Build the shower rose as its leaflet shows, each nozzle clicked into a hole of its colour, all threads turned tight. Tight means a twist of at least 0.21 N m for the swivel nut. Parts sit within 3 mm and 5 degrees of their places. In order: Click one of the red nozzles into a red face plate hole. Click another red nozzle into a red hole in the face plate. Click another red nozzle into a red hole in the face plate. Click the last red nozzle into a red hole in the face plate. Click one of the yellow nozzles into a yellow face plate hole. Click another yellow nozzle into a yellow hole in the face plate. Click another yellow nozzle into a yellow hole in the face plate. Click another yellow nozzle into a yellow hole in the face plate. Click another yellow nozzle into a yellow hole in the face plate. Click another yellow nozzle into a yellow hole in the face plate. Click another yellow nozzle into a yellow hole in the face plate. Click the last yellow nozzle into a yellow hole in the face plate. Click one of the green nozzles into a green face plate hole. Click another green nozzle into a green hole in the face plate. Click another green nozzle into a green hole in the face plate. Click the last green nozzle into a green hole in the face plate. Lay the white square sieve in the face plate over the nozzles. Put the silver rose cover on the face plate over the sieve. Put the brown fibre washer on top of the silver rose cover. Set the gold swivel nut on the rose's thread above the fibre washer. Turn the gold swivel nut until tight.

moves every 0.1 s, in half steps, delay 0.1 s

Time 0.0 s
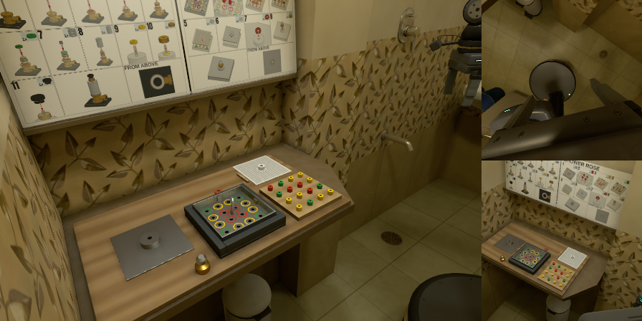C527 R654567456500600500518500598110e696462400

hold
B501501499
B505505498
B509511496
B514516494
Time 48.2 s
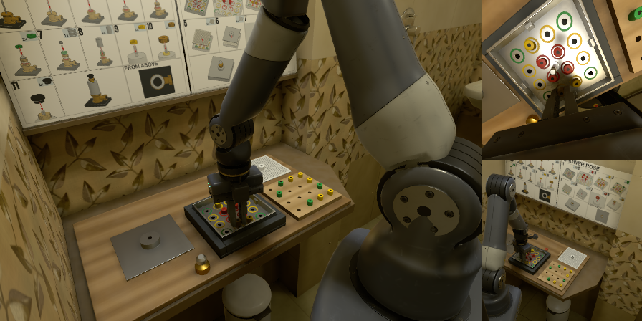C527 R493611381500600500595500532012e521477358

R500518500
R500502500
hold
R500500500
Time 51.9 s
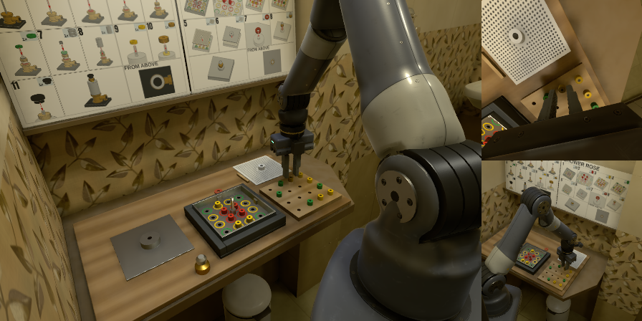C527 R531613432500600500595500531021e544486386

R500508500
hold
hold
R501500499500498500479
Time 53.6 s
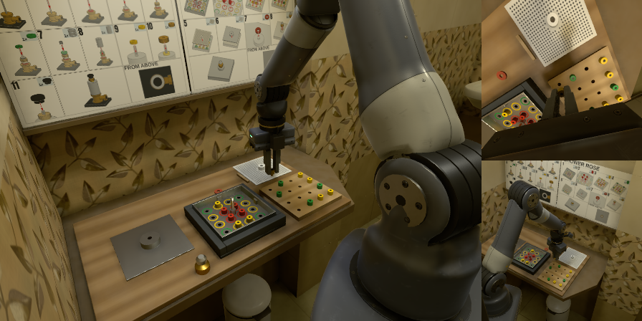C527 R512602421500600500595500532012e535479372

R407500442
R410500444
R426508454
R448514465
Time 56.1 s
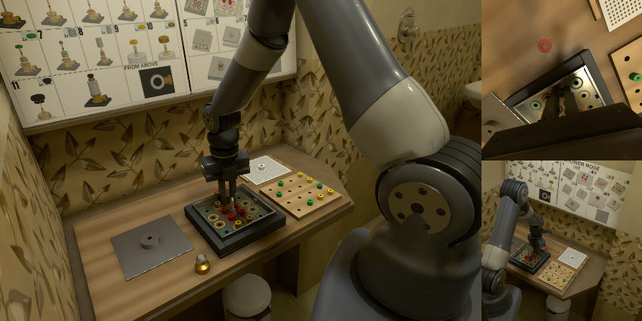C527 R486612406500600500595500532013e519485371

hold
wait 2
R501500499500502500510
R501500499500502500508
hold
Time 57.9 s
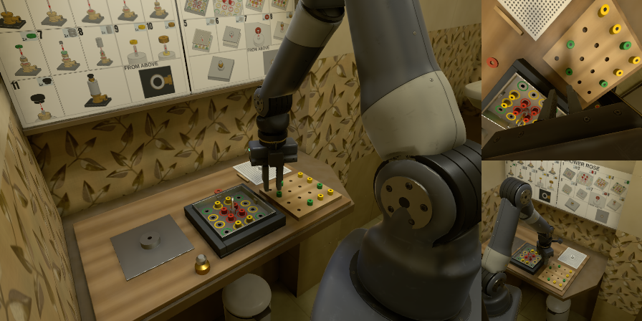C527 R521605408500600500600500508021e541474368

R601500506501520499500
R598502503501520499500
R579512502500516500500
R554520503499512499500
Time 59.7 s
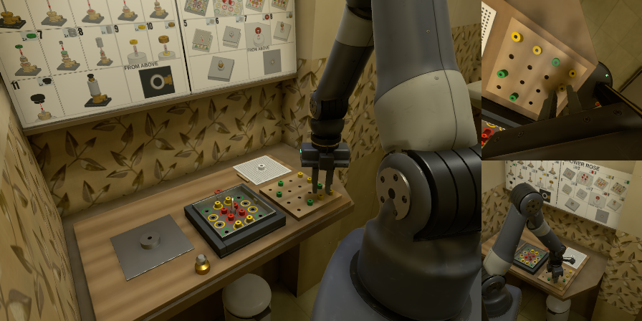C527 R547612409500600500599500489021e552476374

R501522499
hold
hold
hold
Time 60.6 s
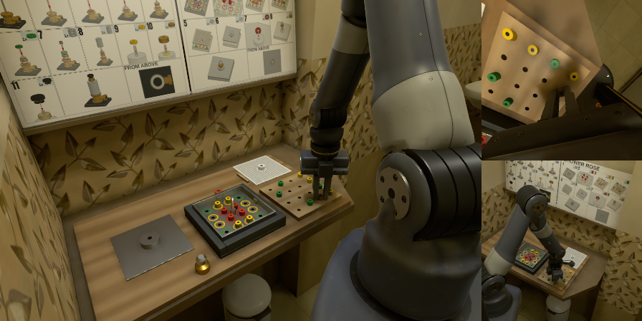C527 R547615409500600500599500489013e552478377

hold
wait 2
R500472500
R496444499
R480426492500502500500
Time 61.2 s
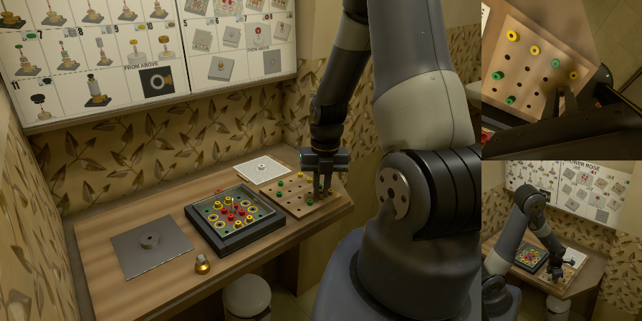C527 R547608409500600500599500489013e553474371

R457426488500506500500
R433440482500506500500
R415462477499506501500
R407478474499506501500
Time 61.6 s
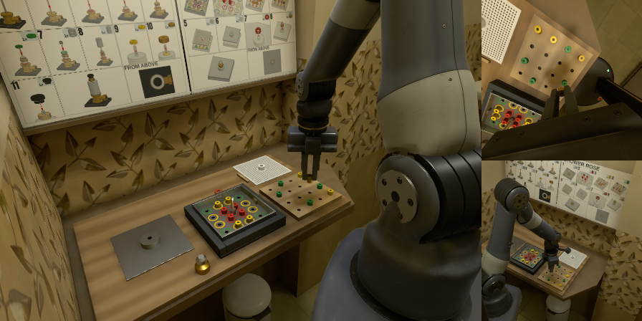C527 R533596405500600500599500484013e549469358

R404488474500506500500
R403496476500506500500
R400500473499506501500
R403502473500506503500
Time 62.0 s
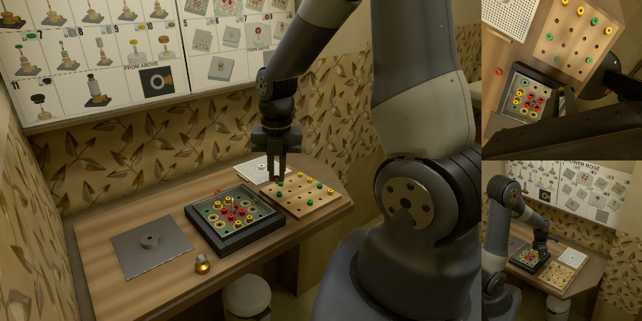C527 R512594399501600500598499480013e540469356

R401502475500506503500
R401502475499506501500
R404504474500506500500
R404514474500506500500
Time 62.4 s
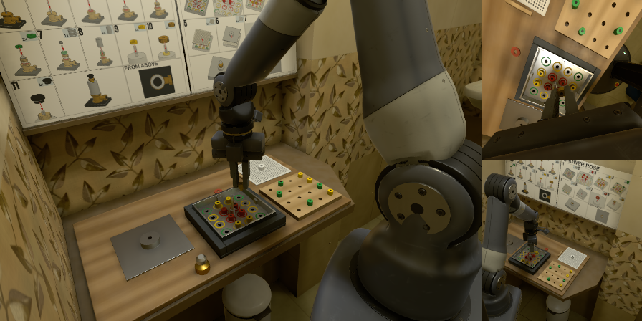C527 R490594394501600500597499475013e530472355

R413528477499506501500
R446544485500504503500
R480550495500504503500
R499534499
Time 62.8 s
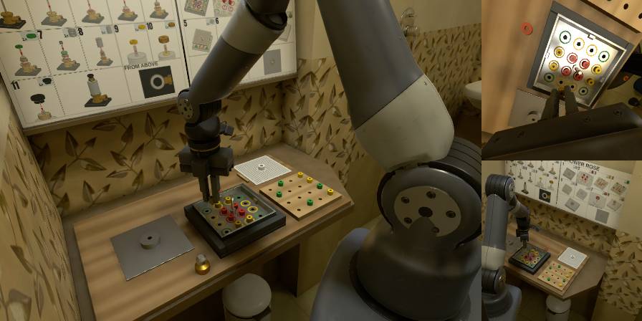C527 R477603390500600500596500472013e519478358

hold
R503500500
hold
hold
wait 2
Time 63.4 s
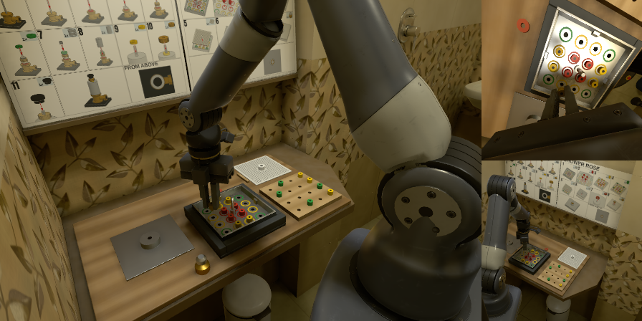C527 R477605390500600500596500471013e518479359

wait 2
R501514499
R501530499
R503534500
R503526500
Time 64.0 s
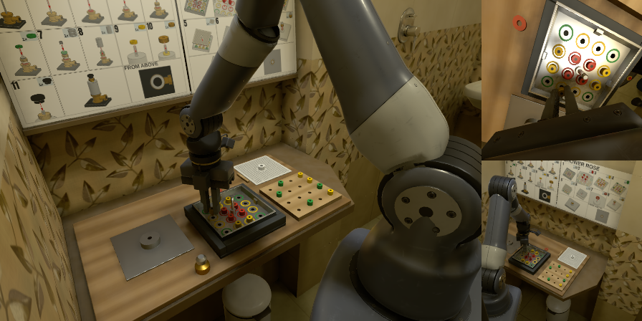C527 R477610390500600500596500471013e515482361

R501526499
R501528499
R501516499
R503504500
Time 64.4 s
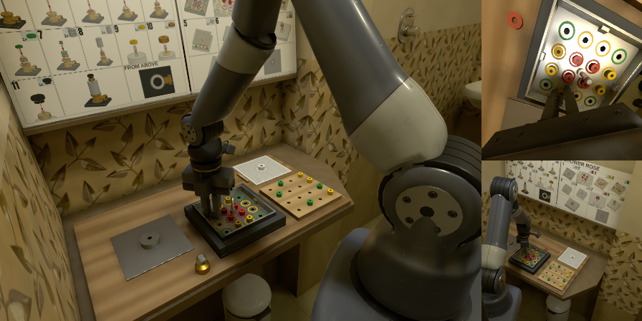C527 R477612390500600500596500471013e514483362

R503502500
hold
hold
R501502499500500500510
R501502499500500500508
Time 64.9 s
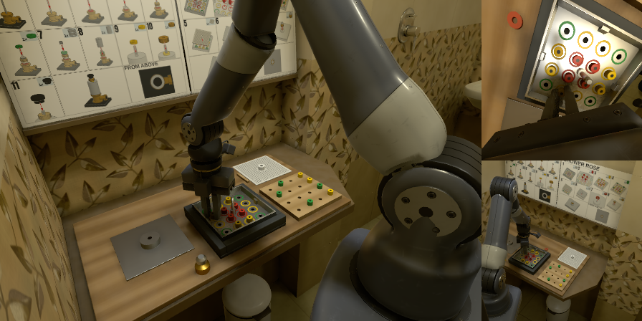C527 R477612390500600500596500471018e514483362

hold
hold
R501474501
R501432501
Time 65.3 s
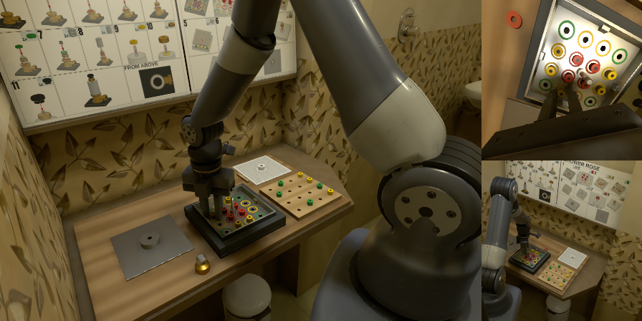C527 R477611390500600500596500471021e515482361

R516414509
R545432525
R571458541
R583480549
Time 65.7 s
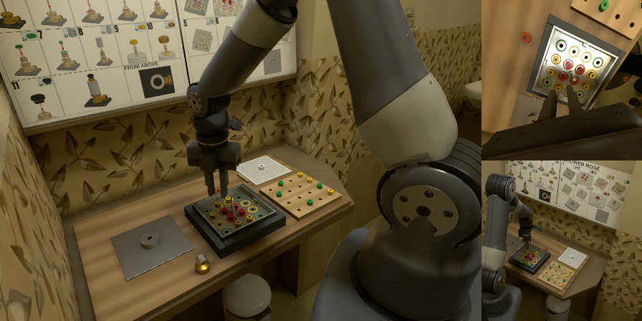C527 R486596395499600500596501471021e527474357

R589494551
R589500551
R590500553
R589500554
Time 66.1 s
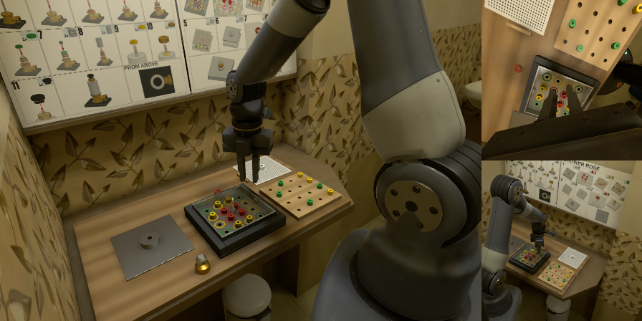C527 R506595407499600500596501471021e536472361

R589500554
R587500553
R589502551
R589508551
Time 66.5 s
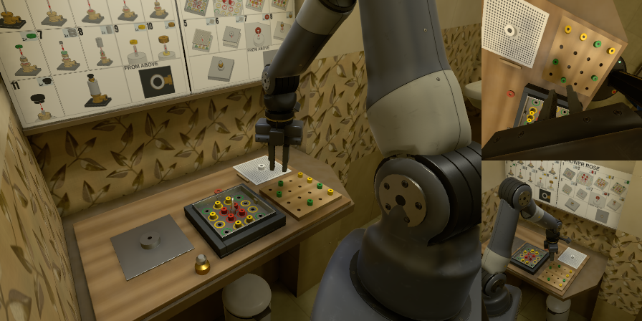C527 R525596418499600500596501471021e545473367

R586518551
R583532549
R567544540
R541552524
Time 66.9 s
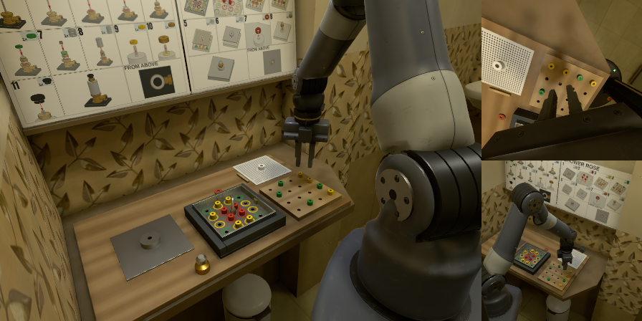C527 R543602428499600500596500471021e551478377

R517544511
R506520503
hold
hold
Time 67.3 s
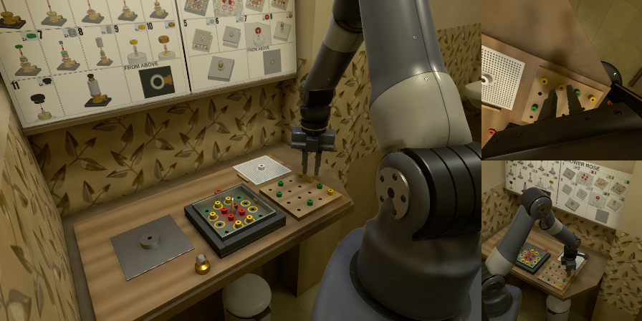C527 R545608430500600500596500471021e552481381

hold
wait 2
R497500497
hold
hold
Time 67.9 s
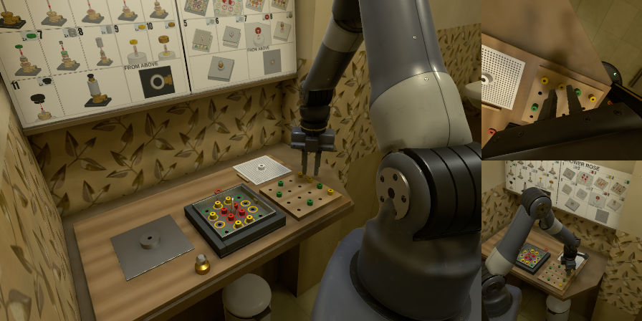C527 R545608430500600500596500471021e552481381

hold
R501516499
R501532499
R500532500
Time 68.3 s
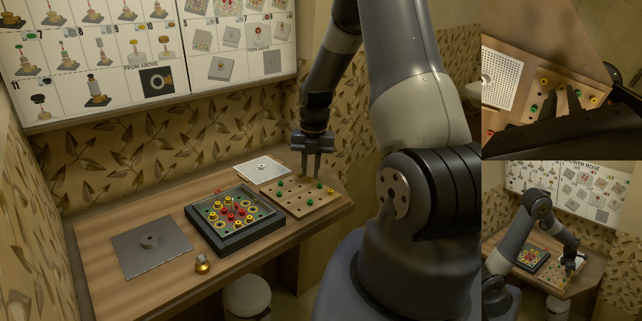C527 R545612430500600500596500471021e551483383

R500520500
R500508500
R501502499
hold
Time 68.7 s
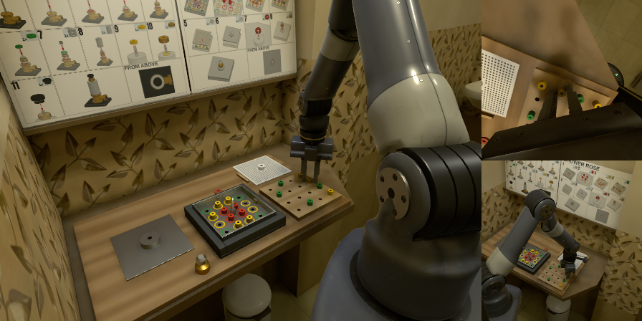C527 R545614430500600500596500471021e551484385

R501500499500500500479
hold
hold
hold
hold
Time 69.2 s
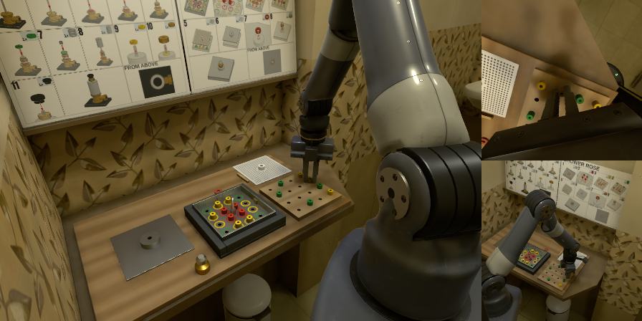C527 R545615430500600500596500471013e551485385

hold
R500456500
R494420495
R465436470
R433472446
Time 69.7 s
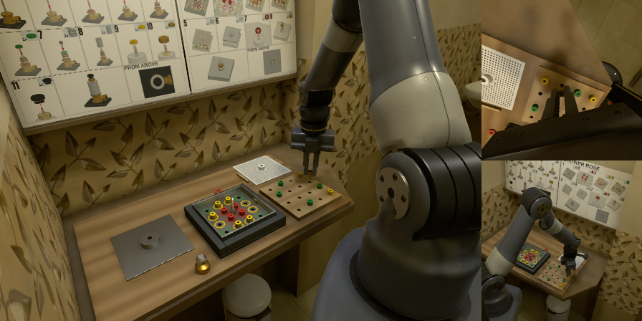C527 R544604429500600501596500471012e551478377

R416490434
R414496432
R414500432
R414500432
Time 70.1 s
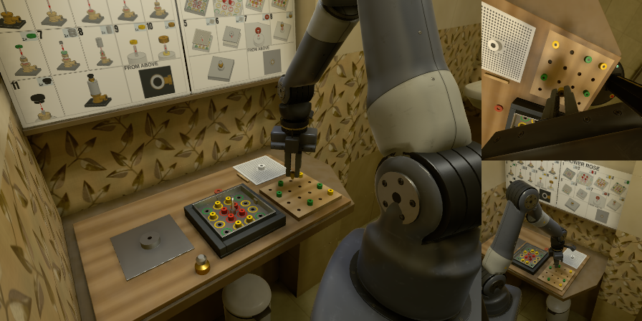C527 R525602415500600500596500471012e542474368

R415500433
R418500433
R433508446
R452516461
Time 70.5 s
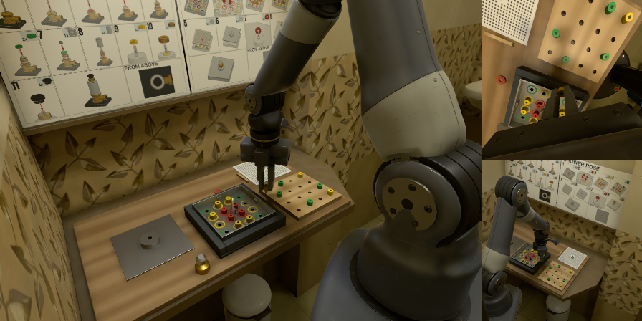C527 R507602400500600500596500471012e533474362

R474512478
hold
hold
hold
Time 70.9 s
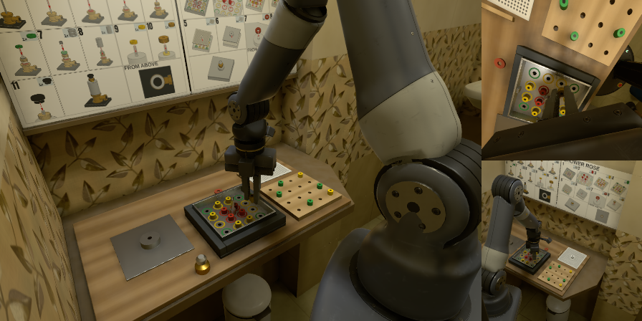C527 R502604397500600500596500471012e531474362

hold
R500500500
R500508500
R501524501
R501534501
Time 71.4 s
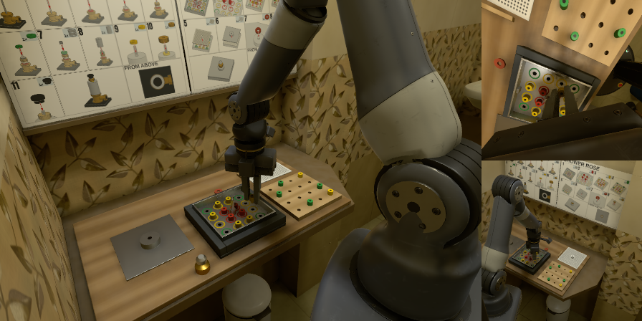C527 R502606397500600500596500471013e529476364

R500530500
R500526500
R501528499
hold
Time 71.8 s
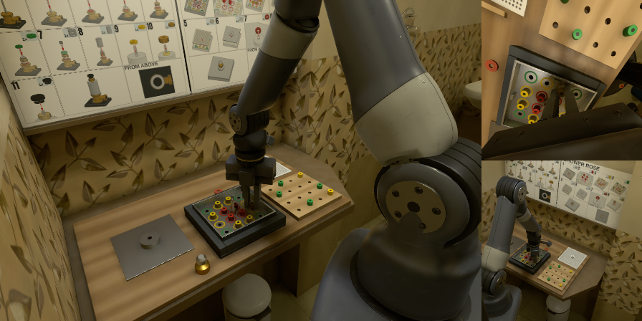C527 R502611397500600500596500471013e527478367

R500514500
R501502499
hold
hold
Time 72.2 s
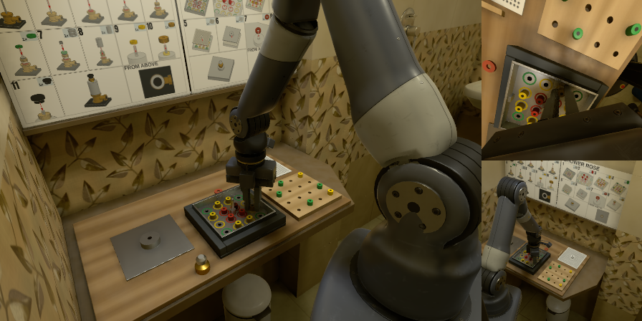C527 R502612397500600500596500471013e527479367

R501502499499500499510
R501502499499500499508
hold
R500498500
R500482500
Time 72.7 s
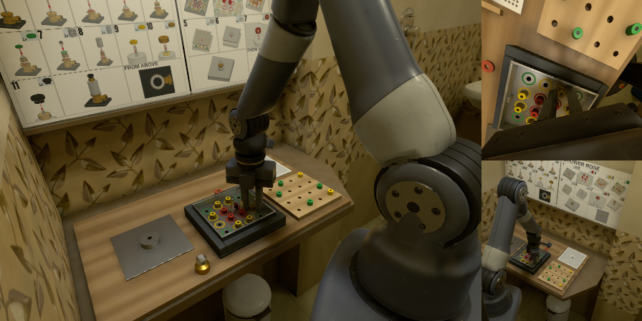C527 R502613397500600500596500471021e526479367

R500454500
R515452516501504501500
R542476543500512500500
R558494564500520500500
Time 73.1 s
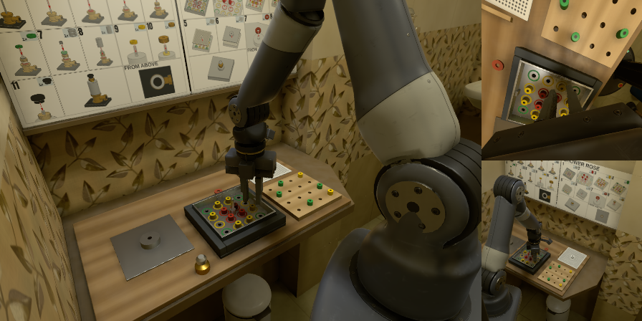C527 R504605399500600500595500469021e532475365

R561500570500522500500
R562500568500520500500
R562500568500520500500
R564500569501522499500
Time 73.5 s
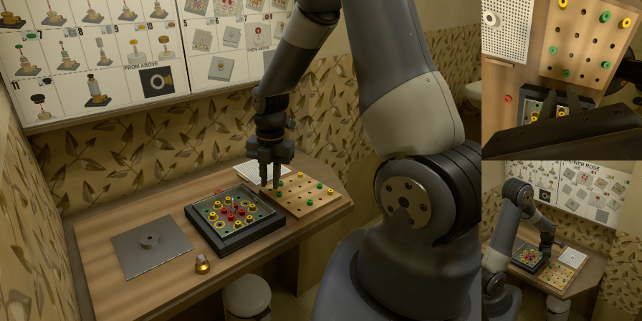C527 R518605414500600499589500455021e539477372

R562500568501520499500
R561500567501520499500
R561500567501520499500
R555506558500518500500
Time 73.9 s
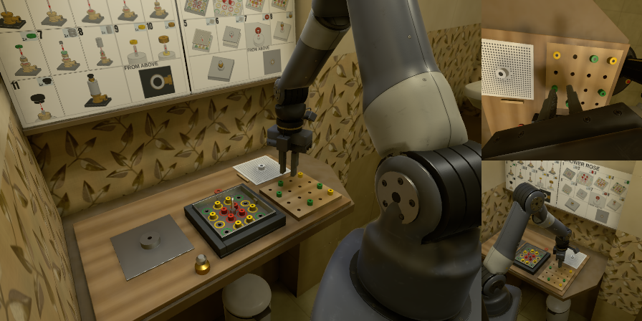C527 R532605430500600500581500441021e546481380

R542516543500514500500
R525518526501508499500
R509510511501504499500
hold
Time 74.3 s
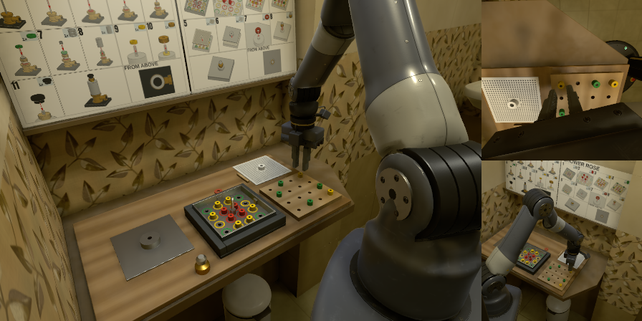C527 R540608438500600500575500434021e549485385

hold
R500516497
R498530496
R498530496
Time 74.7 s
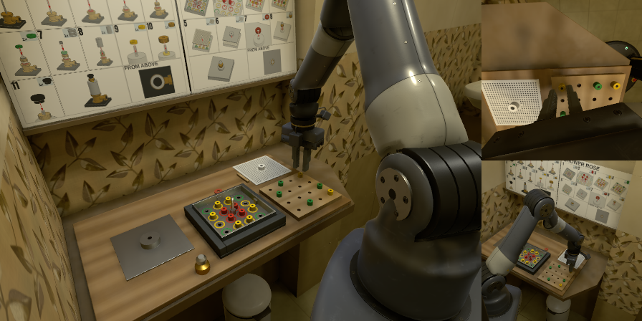C527 R540611438500600500575499433021e549486387

R499520499
R500510500
hold
R501498499
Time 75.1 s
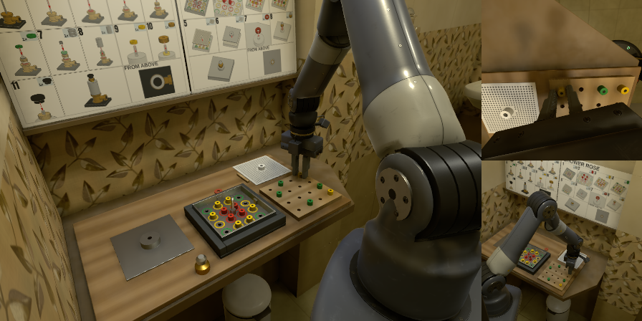C527 R539615438500600500575500434021e548488389

R501498499500500500479
hold
hold
hold
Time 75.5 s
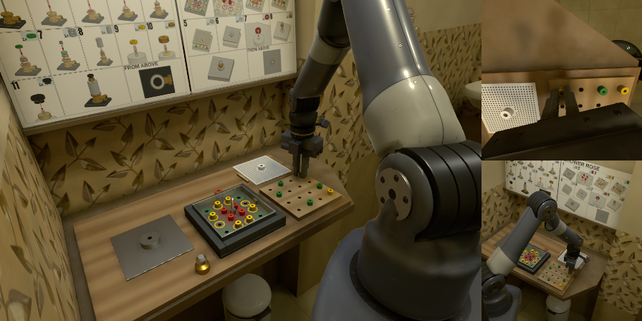C527 R539614438500600500575499434013e548488389

hold
hold
R500472500
R497444497
R482426481
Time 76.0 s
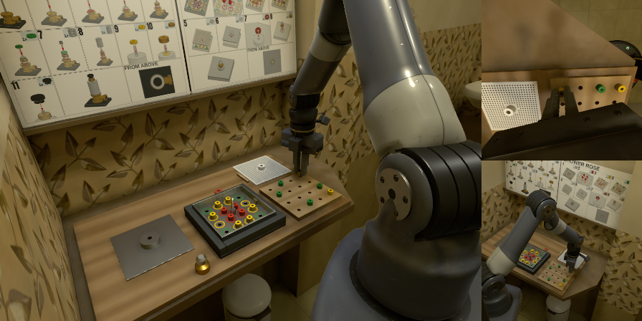C527 R539609438500600500575500434012e549485385

R463420463
R445438444
R430460431
R423480427
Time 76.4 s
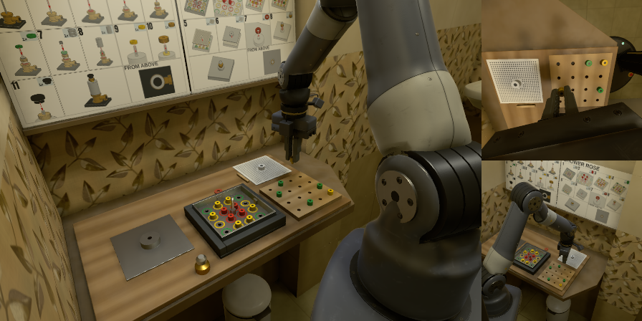C527 R528595427501600500575500434012e545476372

R420490424
R422498423
R422500423
R422500426
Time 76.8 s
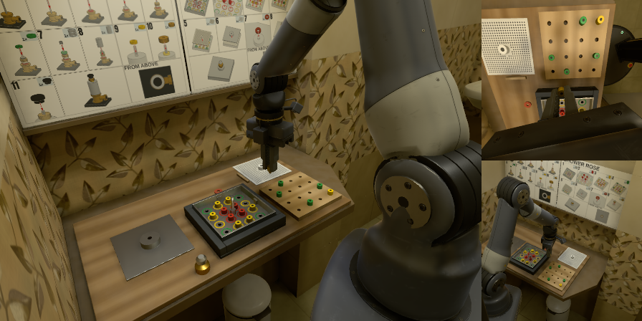C527 R510594410501600500575499434012e538472362

R420498424
R423500424
R423502424
R423512427
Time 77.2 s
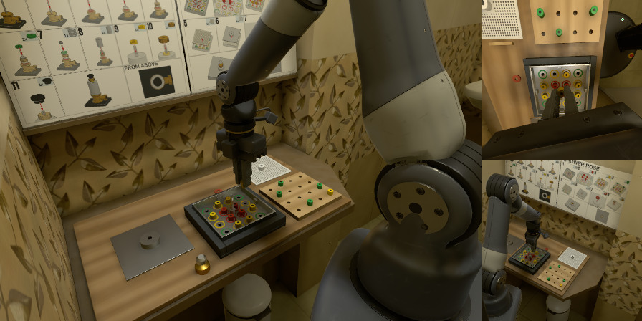C527 R493594394501600500575499434012e531472355

R429526432
R453544457
R481552482
R496536496
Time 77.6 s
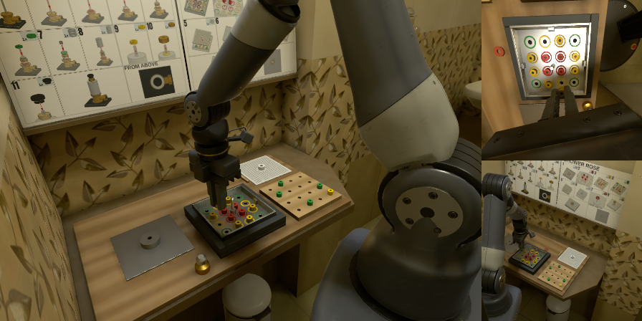C527 R482603384501600499575499434012e521476355

R500512500501500501500
hold
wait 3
R503498500
R503498503
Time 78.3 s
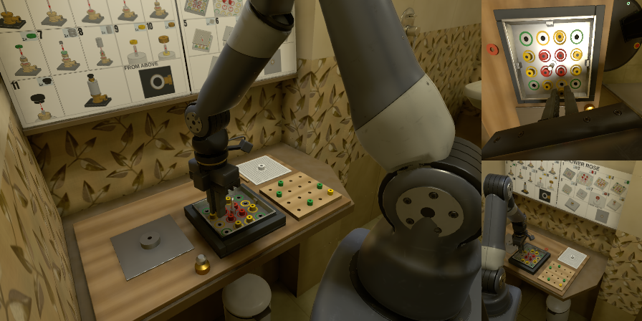C527 R482604384500600500575500434012e520476355

hold
hold
hold
R501516499
R500532497
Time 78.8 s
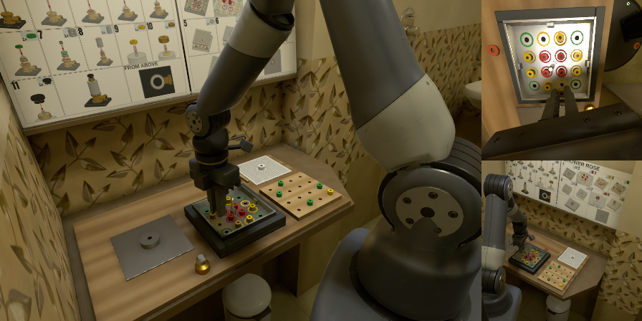C527 R482605384500600500575500434012e519477356

R500534497
R501528499
R503526500
R503528500
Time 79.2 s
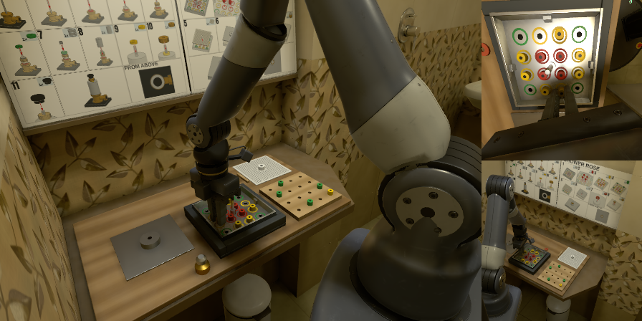C527 R482611384500600500575500434012e516480358

R503520500
R503502500
hold
R503500500
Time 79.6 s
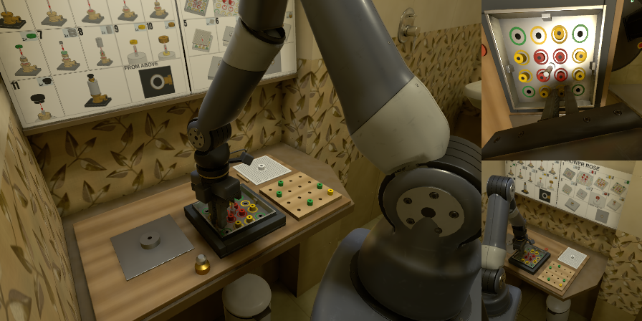C527 R482612384500600500575500434013e516480359

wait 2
R503500500499500499510
R503500500499500499508
R501500499500500500500
R500500500
